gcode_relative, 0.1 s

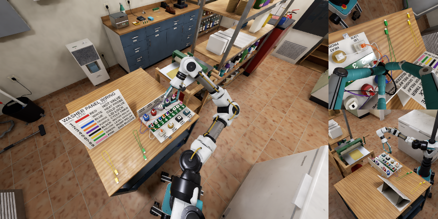R 319 -507 280, 29 54 -79, 94 0 35, 5, tips 0 -2 197, 11 4 199, -12 3 199. Base. Head -71 56. Camera 178 -78 902, 18 -53 -83, -95 -32 0

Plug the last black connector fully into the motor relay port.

G91 G1 X-18.9 Y-19.0 Z-4.3 A-2.5 B-3.5 C5.3 S5.3
